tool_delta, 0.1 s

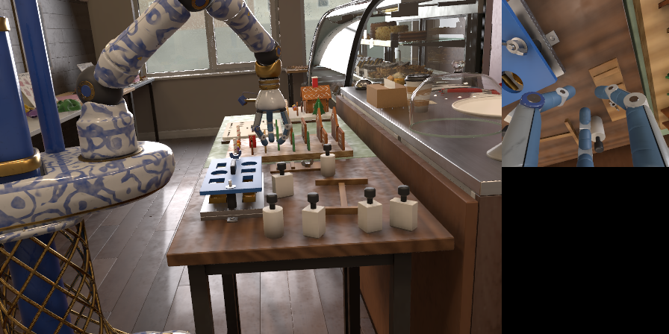R 41 302 1331, -1 100 0, 83 1 55, 34, tips 0 -25 147, 21 12 146, -22 12 146. Base. Camera 411, -2 27 96, 100 7 0

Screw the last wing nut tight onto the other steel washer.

R487552520499499485501t500500500i501501500m499500500 B500500500
